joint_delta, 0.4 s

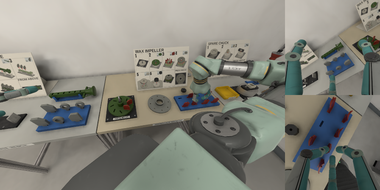R joints 69 111 -75 133 -145 123 9, 169 -572 91, -19 -34 -92, -87 49 0, 22, tips 0 -19 146, 16 10 146, -16 9 146. L joints 93 58 -58 140 -134 78 -59, 465 123 349, 73 -56 -40, -61 -79 0, 142, tips 0 82 147, 71 -41 147, -71 -41 147. Torso joints 303. Base. Head -40 46. Camera 85 -53 520, 54 -44 -72, -64 -77 0

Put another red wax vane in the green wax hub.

R502500483502494488520501t500500500i500500500m501500500 L500500500500500500500500 B500500500
